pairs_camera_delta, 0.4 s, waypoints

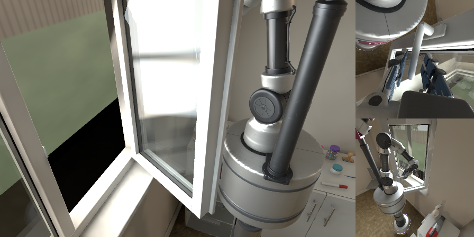R 109 -16 882, 1 100 -9, -64 -6 -77, 38. Camera 1905, 0 -83 -55

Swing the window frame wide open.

position x=+5 y=-27 z=+7 rotation rx=-0.1 ry=+0.0 rz=+0.0
